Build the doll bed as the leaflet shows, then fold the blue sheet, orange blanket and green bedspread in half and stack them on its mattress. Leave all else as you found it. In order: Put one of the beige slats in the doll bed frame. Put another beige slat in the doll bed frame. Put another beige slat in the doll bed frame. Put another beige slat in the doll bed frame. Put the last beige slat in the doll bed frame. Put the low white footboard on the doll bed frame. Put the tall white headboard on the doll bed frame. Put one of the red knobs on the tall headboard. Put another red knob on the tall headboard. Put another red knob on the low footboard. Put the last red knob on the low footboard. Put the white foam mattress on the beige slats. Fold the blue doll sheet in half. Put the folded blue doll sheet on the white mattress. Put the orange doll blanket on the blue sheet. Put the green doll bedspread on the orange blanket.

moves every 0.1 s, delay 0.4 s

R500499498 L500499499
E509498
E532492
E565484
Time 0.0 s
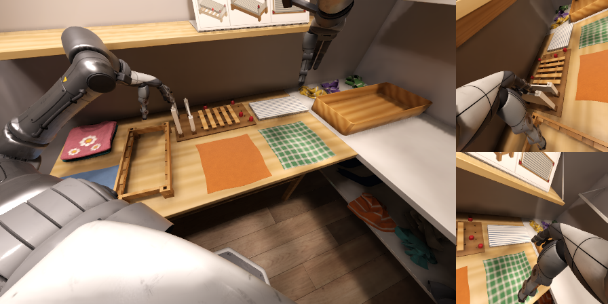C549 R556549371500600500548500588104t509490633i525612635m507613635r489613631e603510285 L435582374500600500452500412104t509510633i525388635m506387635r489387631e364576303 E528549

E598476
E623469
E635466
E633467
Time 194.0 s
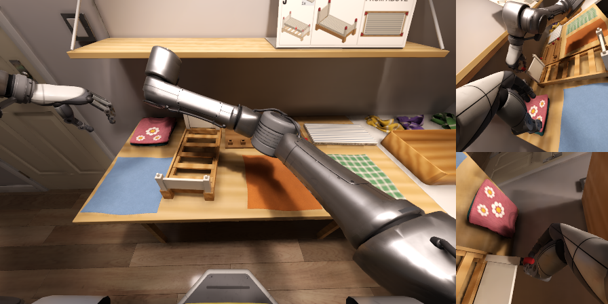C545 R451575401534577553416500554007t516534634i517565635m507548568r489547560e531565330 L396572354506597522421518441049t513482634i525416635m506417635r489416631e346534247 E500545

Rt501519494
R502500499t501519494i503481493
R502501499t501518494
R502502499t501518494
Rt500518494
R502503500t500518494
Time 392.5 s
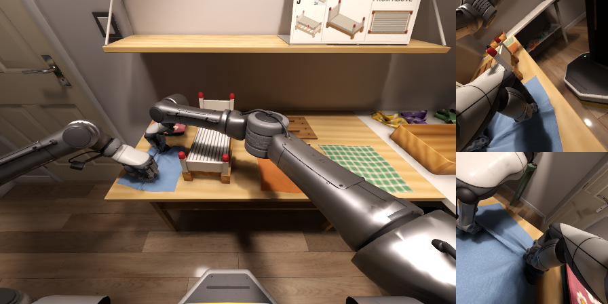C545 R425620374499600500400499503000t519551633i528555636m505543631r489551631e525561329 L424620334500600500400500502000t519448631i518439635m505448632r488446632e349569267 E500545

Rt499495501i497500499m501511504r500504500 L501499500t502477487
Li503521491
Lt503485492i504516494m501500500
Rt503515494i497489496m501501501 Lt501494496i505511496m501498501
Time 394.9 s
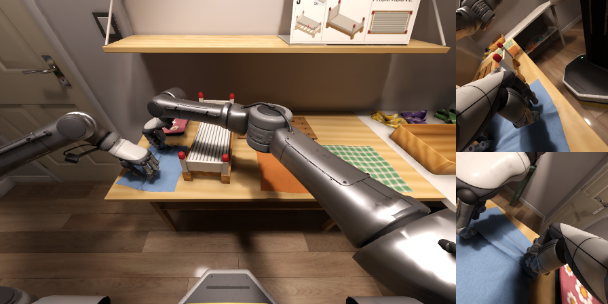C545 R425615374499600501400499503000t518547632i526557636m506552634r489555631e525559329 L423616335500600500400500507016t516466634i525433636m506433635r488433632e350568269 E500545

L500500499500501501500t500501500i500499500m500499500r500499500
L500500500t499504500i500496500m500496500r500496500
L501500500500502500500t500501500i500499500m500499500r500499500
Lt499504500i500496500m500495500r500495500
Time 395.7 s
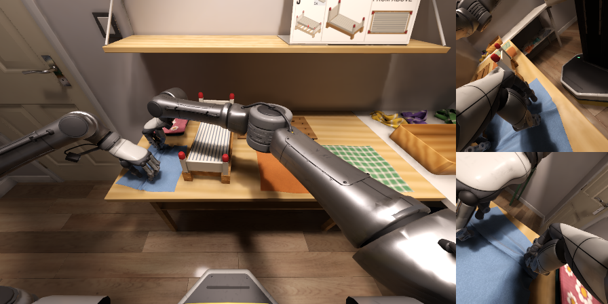C545 R425615374499600501400499503000t518547632i526557636m506554635r489555631e525559329 L423617335500600500401500511029t515472634i525426636m506427635r489426632e350569270 E500545

L500500500500501501500t500501500i500499500m500499500r500499500
L500501500t499504500i500496500m500496500r500496500
L500503499t500501500i500499500m500499500r500499500
L500504499t499504500i500496500m500496500r500496500
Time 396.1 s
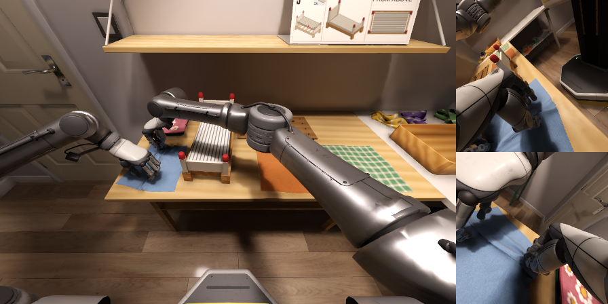C545 R425615374499600501400499503000t518547632i526557636m506554635r489555631e525559329 L423617335500600500401500514035t514475634i525423636m506423635r489423632e350569270 E500545

L500504500t500501500i500499500m500499500r500499500
L500504500t499504500i500496500m500496500r500496500
L501504499t500501500i500499500m500499500r500499500
L501504499t499504500i500496500m500496500r500496500
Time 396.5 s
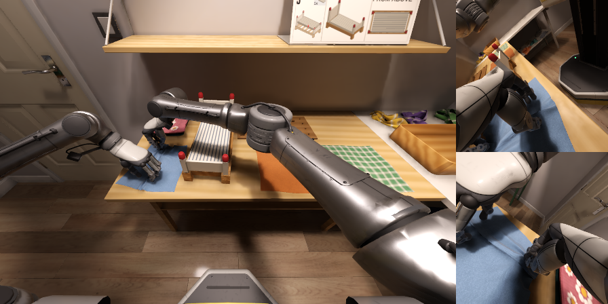C545 R425615374499600501400499503000t518547633i526556636m507554635r489555631e525559329 L422618335499600500401499514041t514478634i525420636m506420635r489419632e350570270 E500545

L500503499t499506500i500494500m500494500r500494500
L500502499t498510500i500491500m500491500r500491500
Lt498511500i500489500m500489500r500489500
Lt498511500i500489500m500489500r500489500
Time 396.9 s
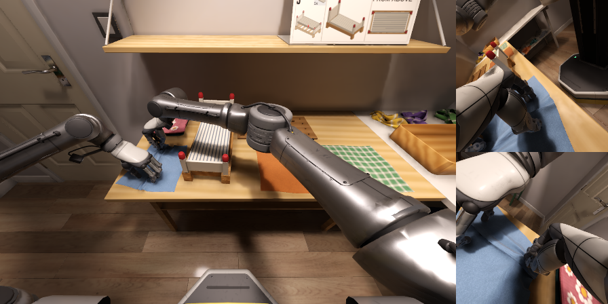C545 R425615374499600501400499503000t518547633i526556636m507554635r489555631e525559329 L422620336499600500401499514047t513481634i525417636m506417635r489416632e351571270 E500545

Lm500490500
Lm500493500
hold
Lm500500499
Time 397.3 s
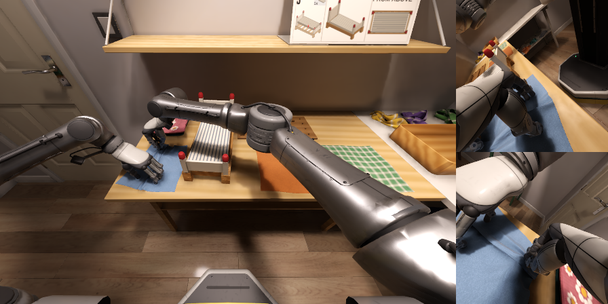C545 R425615374499600501400499503000t518547633i526556636m507554635r489555631e525559329 L422621336499600500401499514069t512491634i525406636m507407635r489406632e351571270 E500545

Lm500502500
hold
hold
L501501499
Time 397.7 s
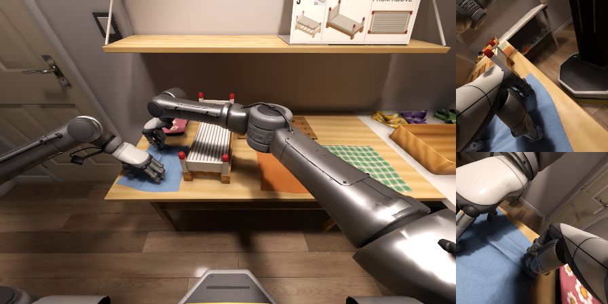C545 R425615374499600501400499503000t518547633i526556636m507554635r489555631e525559329 L422621336499600500401499514080t511497634i525401636m507400635r489400632e351571270 E500545

L501502499
L501502499
L500502500500500500500
L500502500
L501502499
L501502499t500501500i500499500
Lt500497500i500501500m500502501r500503500
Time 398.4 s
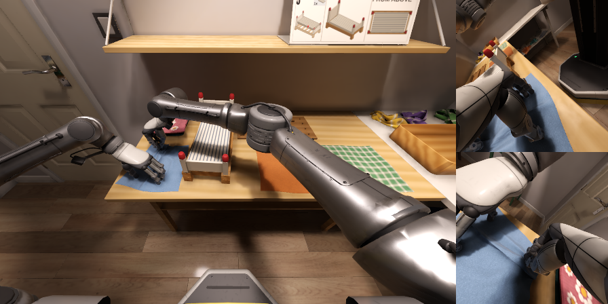C545 R425615374499600501400499503000t518547633i526556636m507554635r489555631e525559329 L422622336500600500401500514080t511497634i525401636m507401635r489400632e351572270 E500545

Lt500492500i500504500m500503500r500505500
Lt500492500
Lt500494500m499503500r500504500
Lt500497500i500503500m499504501r500504500
Lt500498500r500504500
Lt500499500
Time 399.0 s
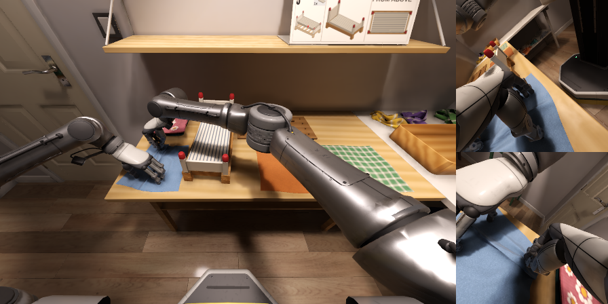C545 R425615374499600501400499503000t518547633i526556636m507554635r489555631e525559329 L422622336500600500401500514076t511494634i525402636m507402635r489404632e351572270 E500545

Lr500502500
Lm500503500
Lt500494500i500504500m500505500
L500503499t500493500
Lt500493500i499505500m500504500r500502500
L500503499t500493499i499505500m500504500r500503500
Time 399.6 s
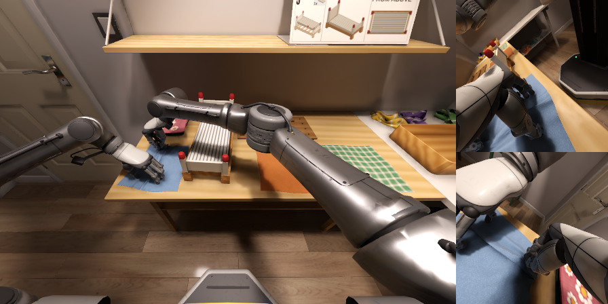C545 R425615374499600501400499503000t518547633i526556636m507554635r489555631e525559329 L422622336500600500401500514071t512492634i525405636m506404635r489410632e351572270 E500545

Lt500493499i500506500m500505500r500504500
Lt500493499i500507500m500505500r500504500
L500502499t500494500i500508500m500505500r500504500
Lt500495500i500508500m500505500r500504500
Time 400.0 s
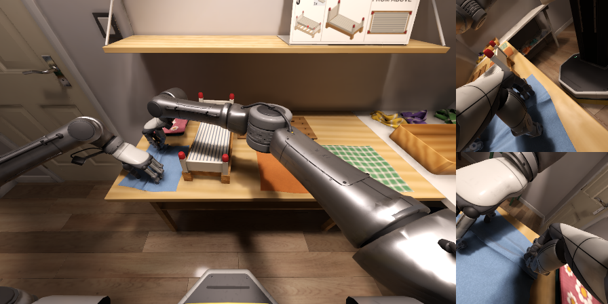C545 R425615374499600501400499503000t518547633i526556636m507554635r489555631e525559329 L422622336500600500401500514063t512487634i525407635m506408635r489411632e351572270 E500545

Lt500495500i500507500m500505500r500504500
Lt500495500i500507500m500504500r500504500
Lt500495499m500504500r500504499
Lt500495499i500507499m500504500r500504499
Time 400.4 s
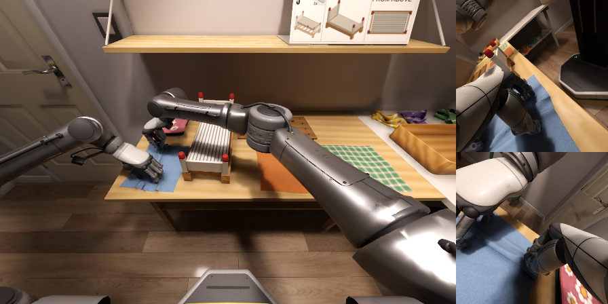C545 R425615374499600501400499503000t518547633i526556636m507554635r489555631e525559329 L422622336500600500401500514051t513481634i525412635m506414635r489416632e351572270 E500545

Lt500495499i500507499m500504500r500504500
Lt500496500m500503500r500503500
Lt499497500i500504500m500503500r500503500
Lt499497500i500504500m500503500r500503500
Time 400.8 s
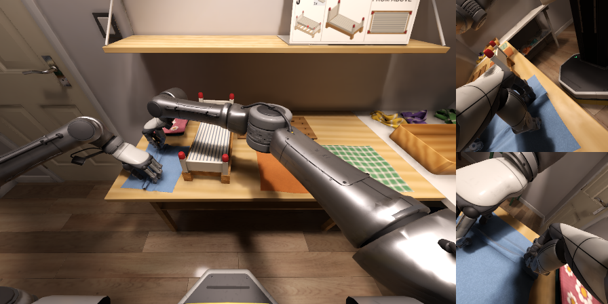C545 R425615374499600501400499503000t518547633i526556636m507554635r489555631e525559329 L422622336500600500401500514041t514475633i525417635m506419635r489421631e351572270 E500545

L500502499t500497500m500503500r500503500
Lt500497500i500504500
Lt500497499m500503500r500502500
Lt500497499i500503500r500502500
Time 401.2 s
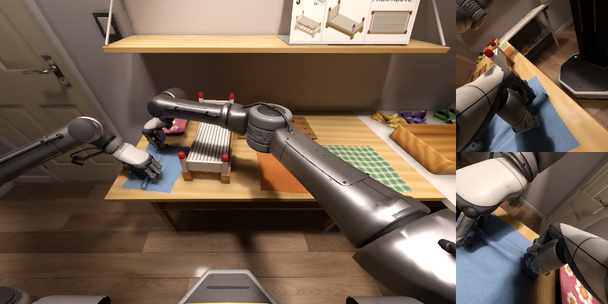C545 R425615374499600501400499503000t518547633i526556636m507554635r489555631e525559329 L422622336500600500401500514033t515472633i525422634m506423634r489425631e351572270 E500545

Lt500497499i500503500m500502500r500502500
Lt499498500r500502500
Lt499498500m500501500
Lt499498500i499502500m500502500r500502500
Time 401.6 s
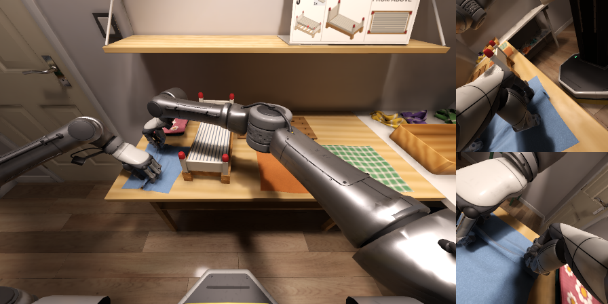C545 R425615374499600501400499503000t518547633i526556636m507554635r489555631e525559329 L422622336500600500401500514026t516468632i525425634m506427634r489428631e351572270 E500545

Lt499498500i499503500
Lt499499500
Lt499498500m500502500r500501500
L500503499t499498500i500502500r500502500
Lt499498500i500502500
Lt499498500i500503500m500501500r500502500
L500502500t499498500m500502500
Lr500501500
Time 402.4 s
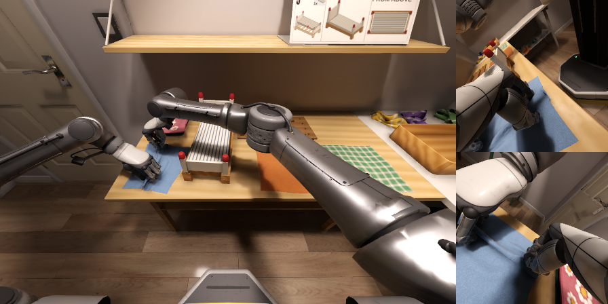C545 R425615374499600501400499503000t518547633i526556636m507554635r489555631e525559329 L422622336500600500401500514020t516465632i524429634m506430634r489431631e351572270 E500545

L500503499i500502500r500502500
Lt499498499m500501500
Ri499497499 L500502499t499498499m500501500
Rt500502500 Lt499498500
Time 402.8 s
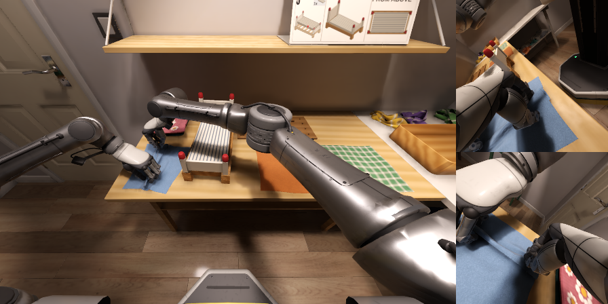C545 R425615374499600501400499503000t518547633i526556636m507554635r489555631e525559329 L422622336500600500401500514015t516463633i524432634m506432634r489433631e351572270 E500545

Lt499499500
L500503499t499500500i500501500r500501500
Ri499498499 Lt499499500m500501501
L500502499t499499500
Lt499499500
Lt499499500i500501501m500501501r500501500
Lt499499500
Lt499498500i500502500m500501500r500501500
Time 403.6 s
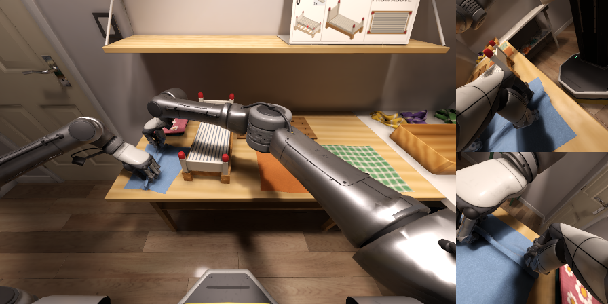C545 R425615374499600501400499503000t518547633i526557636m507554635r489555631e525559329 L422622336500600500401500514010t517461632i524434634m506435634r489436631e351572270 E500545

Lt499498500i500502500m500501500r500502500
Lt500495498i500504499m500502499
Lt500493497i500505499m500503499
Rt500501499 Lt500493498r500501500
L500501499t499495499
Lt499496499m500501500
Lt499496499i500503500m500502500r500501500
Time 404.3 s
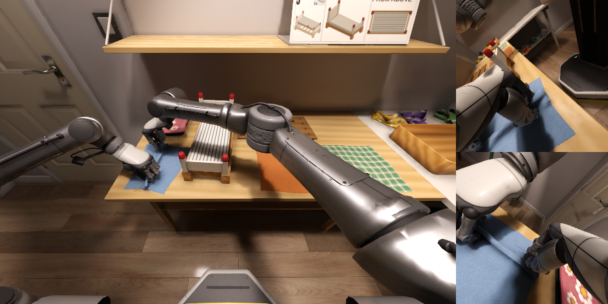C545 R425615374499600501400499503000t518547633i526557636m507554635r489555631e525559329 L422622336500600500401500514002t518457631i524438633m506437634r489438631e351572270 E500545

Lt499496499r500502500
L500500499t499496499
Lt500495499i499504499m500503500r500502500
L500499499t500495499
L500498499t500494498
L501496499t500493498i500505499m500503499r500502500
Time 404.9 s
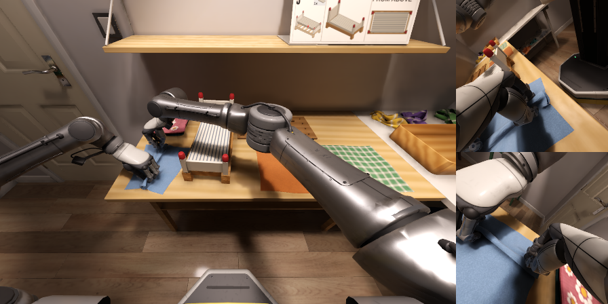C545 R425615374499600501400499503000t518546633i526556636m507554635r489555631e525559329 L422622336500600500401500514000t518455632i524439634m506439634r489440631e351572270 E500545

L501494499t500493498m500503499
L501492499t500493498
L501491499t500493497i499506498m500503499r500502500
L501490499t500493497m500503499
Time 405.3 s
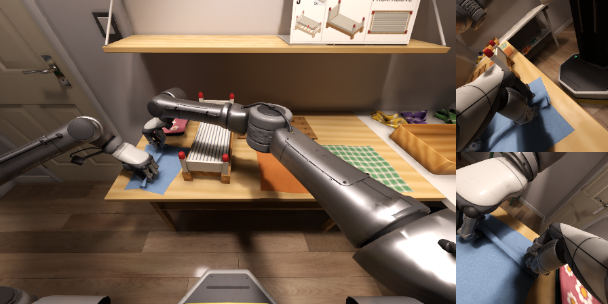C545 R425615374499600501400499503000t518546633i526556636m507554635r489555631e525559329 L422621336500600500401500514000t518455632i524439634m506440635r489441631e351571270 E500545

L501490499t500493497
L501491499t500492497m500503499
L501493499t500492497
Lt500492497
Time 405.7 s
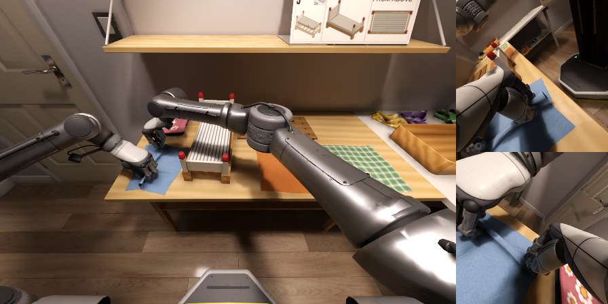C545 R425615374499600501400499503000t518546633i526556636m507554635r489555631e525559329 L422618336499600500401499514000t518454632i525440635m506441634r489444631e351570270 E500545

Lt500492498
Lt500492498
Lt500492497
Lt500492497i499507498m500504499r500501500
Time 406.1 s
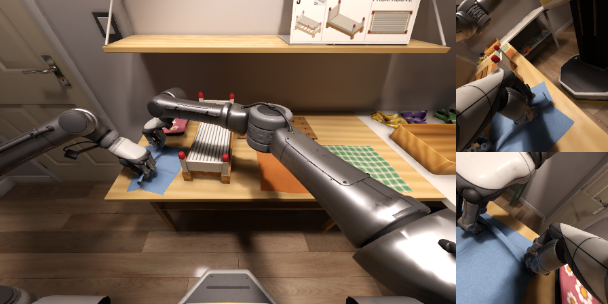C545 R425615374499600501400499503000t518546633i526556636m507554635r489555631e525559329 L422615336499600500401499514000t518455632i525440635m506442635r489444631e350569271 E500545

Rt500501500i500499500r500501500 Lt500492497
Rt500497500i500502500m500503500r500503500 Lt500492497
R502499498500501500500t499493500i501504500m500505500r500505500 Lt500491497
Rt498488501i500509501m500510501r500509500 Lt500491496i499507497m500504498r500501500
Rt499494501i500505500m500505501r500504500 Lt500491496
R502500498t499494501i499505500m500506501r500505500 Lt500490496
R502500498500501501500i499503499m500504500r500503500 Lt500490497
Rt499494500i499506500m500507500r500507500 Lt500490497
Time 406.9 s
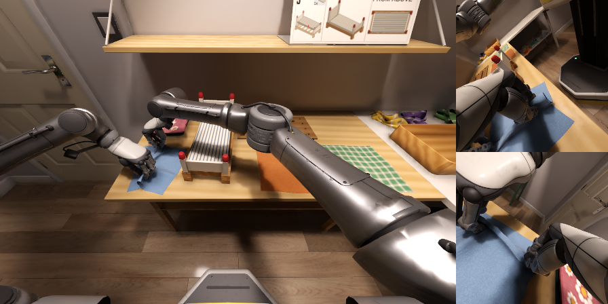C545 R425615374499600501400499503000t517543633i526559636m507557634r489559631e526559329 L422615336499600500401500514000t518455633i525440635m506442635r489445631e350569271 E500545

R501499498500501500500t500498500i500502500m500503500r500503500 Lt500490497
R501499498t499496500i500504500m500505500r500505500 Lt500491497
R501499498 Lt500491497
R502499498499501500500t499495501i499505500m500506500r500506500 Lt500491496
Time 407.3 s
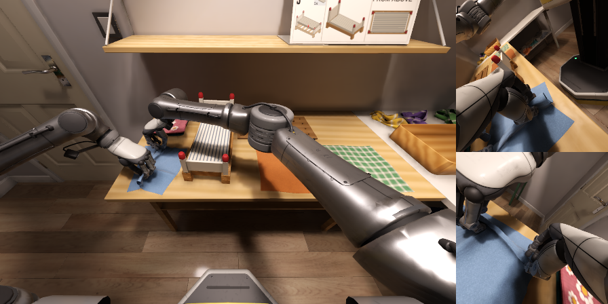C545 R425616374499600501400499504014t516535634i525566636m507565635r489565631e527560330 L422615336500600500401500514000t518455633i525440635m507442635r489446632e350569271 E500545

R502500498t500498501i499502500m500502500r500502500 Lt500491496
Rt499496500i500504500m500504500r500504500 Lt500491496
Rt500499500i500502500m500501500r500501500 Lt500491497
R502499498500501501500t499496500i500505500m500505500r500505500 Lt500490497
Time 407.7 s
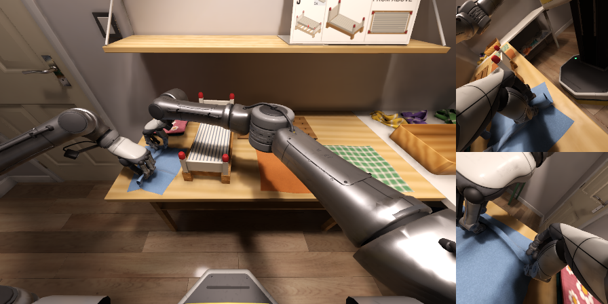C545 R425616374499600501400499505023t515531634i525570636m507570635r489570631e527560330 L422615336500600500401500514000t518454633i525440635m507442635r489446632e350569271 E500545

Rt500499500i500501500m500501500r500501500 Lt500490497
Rt499496500i500504500m500504500r500504500 Lt500491497
R502500498t500499500i500501500m500501500r500501500 Lt500491496
R502503498t499496500i500504500m500504500r500504500 Lt500491496
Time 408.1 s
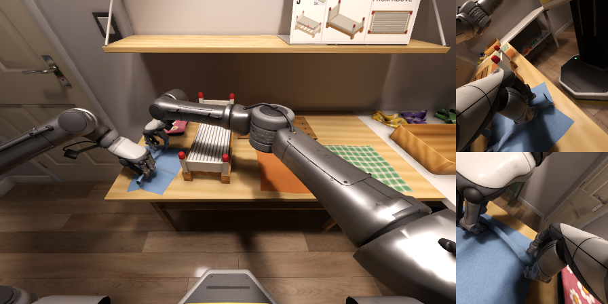C545 R425616373499600500400499506030t515527634i525574636m507574635r489574631e528560330 L422615336500600500401500514000t518455633i525440635m507442635r489446631e350569271 E500545

R502504498t500499500i500501500m500501500r500501500 Lt500491496
R501504498t499496500i500504500m500504500r500504500 Lt500491497
R501504498t500499500i500501500m500501500r500501500 Lt500491497
R502504498t499496500i500504500m500504500r500504500 Lt500491497
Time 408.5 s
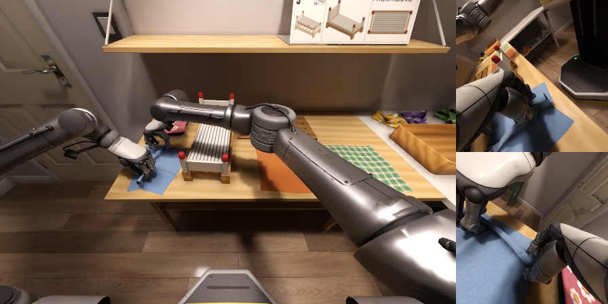C545 R426617373498600500400498507037t514525634i525577636m507577635r489578631e528561330 L422615336500600500401500514000t518454633i525440635m507442635r489446632e350569271 E500545

R502505498t500499500i500501500m500501500r500501500 Lt500491497
R502505498t499496500i500504500m500504500r500504500 Lt500491497
R502503498t499493500i500506500m500506500r500506500 Lt500491497
R501501499t498490500i500509500m500509500r500509500 Lt500491497
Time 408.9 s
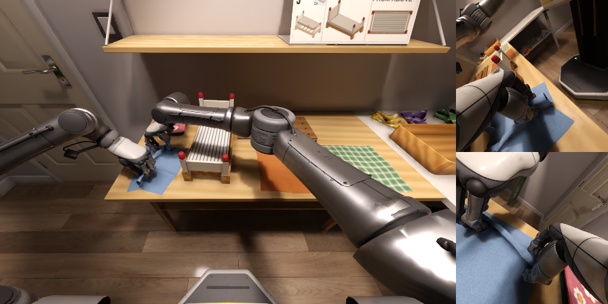C545 R426619373498600500400498507042t514522634i525580636m507580635r489581631e528562330 L422615336499600500401500514000t518455633i525440635m507442635r489446632e350569271 E500545

Rt499491500i500508500m500508500r500509500 Lt500491497
Lt500491497
Lt500491497
Lt500491496
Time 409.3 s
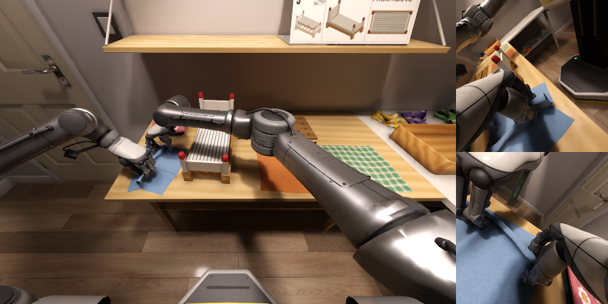C545 R426621373498600500400498507053t513516634i525586636m507586636r488586632e528563330 L422615336499600500401500514000t518454633i525440635m507442635r489446632e350569271 E500545

Lt500491496
R502500498 Lt500491496
R502502498 Lt500491497
R501503499 Lt500491497
Lt500490497
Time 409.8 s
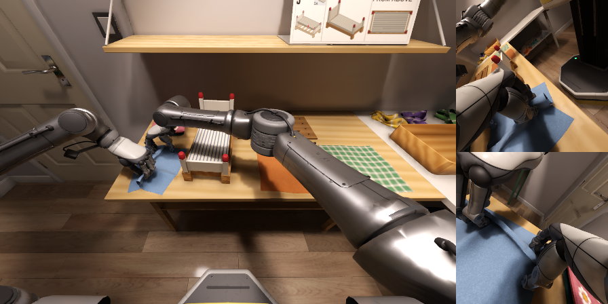C545 R426621373498600500400498507067t512509634i525592636m507592635r488593631e528563330 L422615336499600500401499514000t518454633i525440635m507442635r489446632e350569271 E500545

Lt500491497
Lt500491497
Rt500500499m499501500 Lt500491496
Rt500502500i500499500m500497500r500497500 Lt500491496
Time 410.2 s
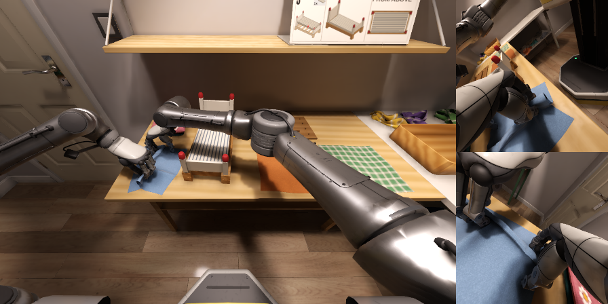C545 R426622373499600500400499507067t512509634i525592636m507592635r488593631e528563330 L422615336499600500401499514000t518455633i525440635m507442635r489446632e350569271 E500545

Rt501505500i500497500m500495500r500495500 Lt500491497
Lt500491497
Ri500496499m500495500r500495500 Lt500491497
Rt501505500i500496500m500495500r500495500 Lt500491497
Ri500495500m500495500r500495500 Lt500491497
Rt501505500i500495500m500495500r500495500 Lt500491497
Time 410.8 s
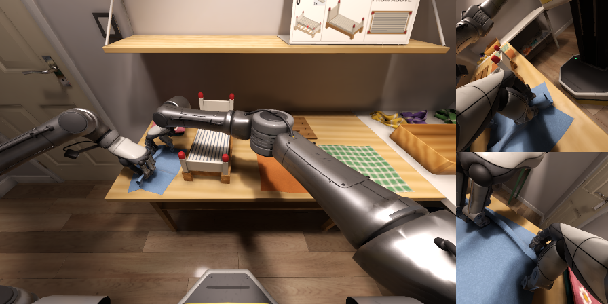C545 R426622373499600500400499507064t512509634i525590636m507589635r488590631e528563330 L422615336499600500401499514000t518455633i525440635m507442635r489446631e350569271 E500545

Rt501505500i500495500m500495500r500495500 Lt500491497
Rt501506500i500495500m500495500r500495500 Lt500491496
Ri500495500m500495500r500495500 Lt500491496
Rt501506500i500495500m500495500r500495500 Lt500491496
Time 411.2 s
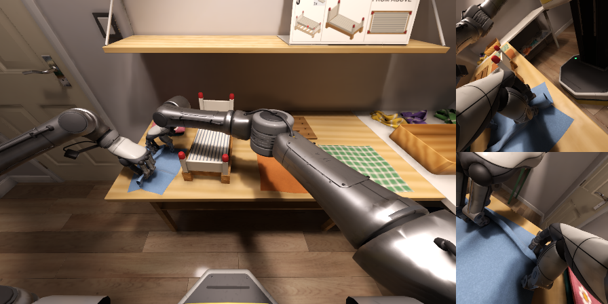C545 R426622373499600500400499507058t512511634i525586636m507583635r488584632e528563330 L422615336499600500401499514000t518454633i525440635m507442635r489446631e350569271 E500545

Rt501506500i500495500m500495500r500495500 Lt500491497
Rt501506500i500495500m500495500r500494500 Lt500490497
R501502498t501506500i500495500m500495500r500494500 Lt500490497
Rt501506500i500494500m500495500r500494500 Lt500491497
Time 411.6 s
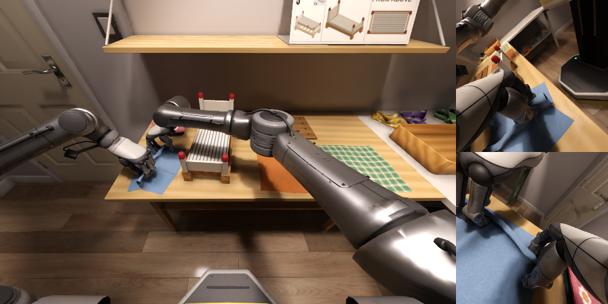C545 R426622373499600500400499507049t513513634i525580636m507577635r489578632e528563330 L422615336499600500401499514000t518455633i525440635m507442635r489446631e350569271 E500545

Rt501506500i500494500m500495500r500494500 Lt500491496
Rt501506500i500494500m500495500r500494500 Lt500491496
Rt501506500i500494500m500495500r500494500 Lt500491496
Rt501506500i500494500m500495500r500494500 Lt500491497
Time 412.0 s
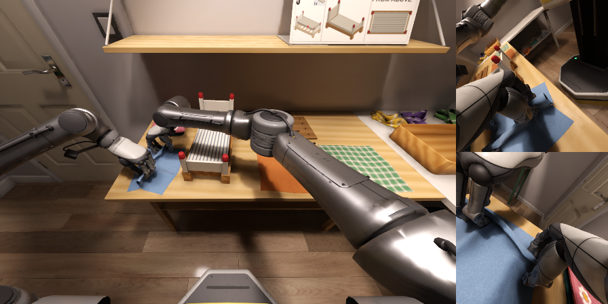C545 R426622373499600500400499507040t513517634i525575636m507571635r489571632e528563330 L422615336499600500401499514000t518454633i525440635m507442635r489446631e350569271 E500545

Rt501506500i500494500m500495500r500494500 Lt500491497
Rt501506500i500494500m500495500r500494500 Lt500491497
Rt501506500i500494500m500495500r500494500 Lt500491497
Rt501506500i500494500m500495500r500494500 Lt500491497
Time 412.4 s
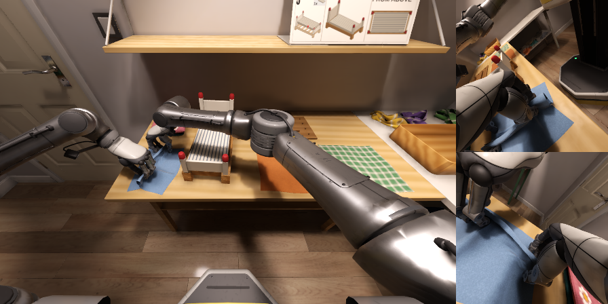C545 R426622373499600500400499507029t514522634i525568636m507565635r489564632e528564330 L422615336499600500401499514000t518455633i525440635m507442635r489446631e350569271 E500545

Rt501506500i500493499m500495500r500494500 Lt500491497
Rt501507500i500493499m500495500 Lt500491497
R501502499t501507500i500494499m500495500 Lt500491497
R501502499t501507500i500495500m500495500 Lt500491497
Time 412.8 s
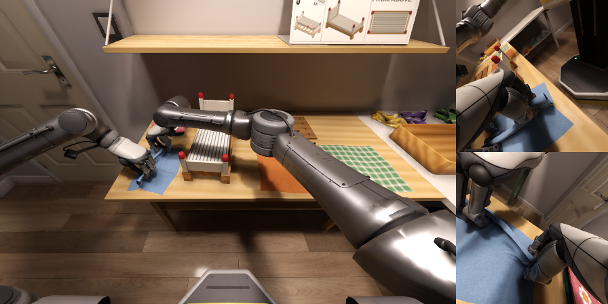C545 R426622373498600500400498507017t515527634i525561636m507559635r489556632e528564330 L422615336499600500401499514000t518455633i525440635m507442635r489446631e350569271 E500545

Rt501508500 Lt500491496
Rt501508500 Lt500491496
Lt500491496
Rt501509498i499497499m500498499 Lt500491497
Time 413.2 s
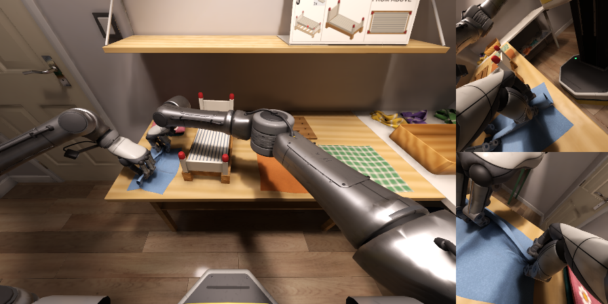C545 R426622373499600500400499507006t515532635i525554635m507553636r489551632e528563330 L422615336499600500401499514000t518454633i525440635m507442635r489446632e350569271 E500545

Rt502513496i498495498m499497498 Lt500490497
R500502498t502514496 Lt500490497
Rt502513496 Lt500491497
Rt501512497 Lt500491496
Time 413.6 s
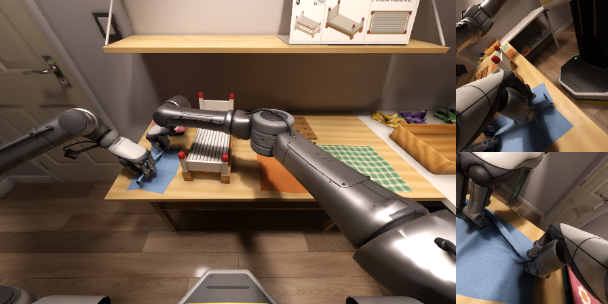C545 R426621373499600500400499507000t516535636i525551635m507551636r489551632e528563330 L422615336499600500401499514000t518455633i525440635m507442635r489446632e350569271 E500545

Rt501512497 Lt500491496
Rt501512497 Lt500491496
Rt501512497 Lt500491497
Rt501512497 Lt500491497
R501502498t501512497 Lt500490497
Rt501512497 Lt500491497
Rt501512497 Lt500491497
Rt501512497 Lt500491496
Rt501512497 Lt500491496
Rt501512497 Lt500491496
